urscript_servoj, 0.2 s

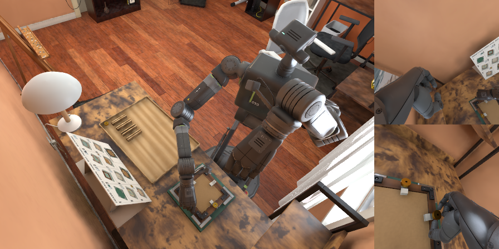R joints 49 22 -55 76 51 -57 -4, 560 -65 52, 0 -1 -100, 72 70 -1, 17, tips 17 24 107, 17 69 108, 6 43 74, -10 40 65, -21 40 59. L joints 121 -1 -56 33 65 -98 18, 581 34 621, 0 0 -100, -97 25 0, 6, tips 17 -32 106, 18 -62 108, 6 -43 74, -10 -41 66, -22 -39 59. Torso joints 320. Base. Camera 893 35 1145, -53 -27 -81, -56 82 8
servoj([0.8629, 0.3891, -0.9635, 1.3349, 0.8976, -0.9983, -0.0727]) # right
rq_move(210) # right
set_thumb([0.017, 0.024, 0.107]) # right
set_index([0.017, 0.069, 0.108]) # right
set_middle([0.006, 0.043, 0.074]) # right
set_ring([-0.010, 0.040, 0.065]) # right
set_little([-0.021, 0.040, 0.059]) # right
servoj([2.1173, -0.0153, -0.9728, 0.5740, 1.1293, -1.7139, 0.3119]) # left
rq_move(240) # left
set_thumb([0.017, -0.032, 0.106]) # left
set_index([0.018, -0.062, 0.108]) # left
set_middle([0.006, -0.043, 0.074]) # left
set_ring([-0.010, -0.041, 0.066]) # left
set_little([-0.022, -0.039, 0.059]) # left
set_torso([0.320])
set_base([0.000, 0.000, 0.0000])

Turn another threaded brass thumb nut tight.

servoj([0.9449, 0.3508, -0.9695, 1.1236, 1.2911, -1.0576, -0.7145]) # right
rq_move(224) # right
set_thumb([0.018, 0.029, 0.107]) # right
set_index([0.018, 0.064, 0.108]) # right
set_ring([-0.010, 0.041, 0.066]) # right
set_little([-0.021, 0.039, 0.060]) # right
set_thumb([0.017, -0.032, 0.107]) # left
set_index([0.017, -0.062, 0.108]) # left
set_little([-0.021, -0.039, 0.059]) # left
set_base([0.000, 0.000, 0.0001])
